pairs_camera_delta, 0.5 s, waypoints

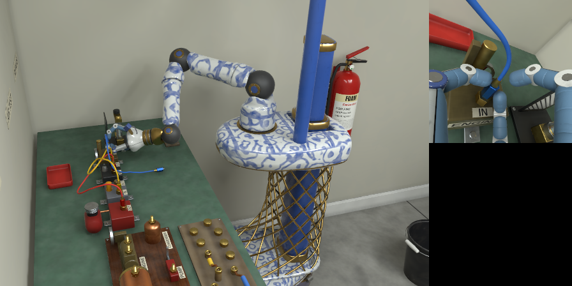R -408 0 1720, -98 13 15, 6 -51 86, 25, tips 0 -20 132, 18 10 132, -18 10 133. Base. Camera 1750, 2 -88 -48

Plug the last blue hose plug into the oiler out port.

position x=+23 y=-15 z=-10 rotation rx=-0.2 ry=+0.0 rz=+0.1 grip=+9 thumb thumb_x=+0 thumb_y=-5 thumb_z=+1 index index_x=+4 index_y=+3 index_z=+1 middle middle_x=-4 middle_y=+3 middle_z=+0 | base forward=+0 left=+0 turn_left=+0.0
